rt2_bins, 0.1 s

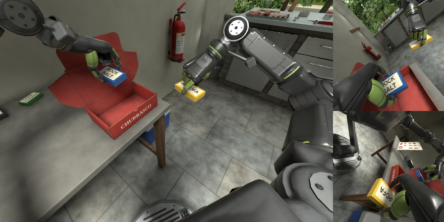R 441 -269 129, 32 11 -94, -31 95 0, 35, tips 15 12 124, 15 79 125, 6 45 63, -10 43 56, -22 42 51. L 525 -2 208, 10 -11 -99, -55 83 -14, 32, tips 15 -15 124, 16 -80 125, 6 -45 62, -10 -43 56, -22 -42 51. Base. Camera 97 -32 425, 65 -26 -72, -38 -93 0

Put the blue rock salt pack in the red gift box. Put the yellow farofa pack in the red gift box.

0 128 128 128 128 128 128 201 128 128 128 128 128 128 128 128 128 128 128 128 128 128 128 135 116 110 130 131 125 210 128 128 128 128 128 128 128 128 128 128 128 128 128 128 128 128 128 128
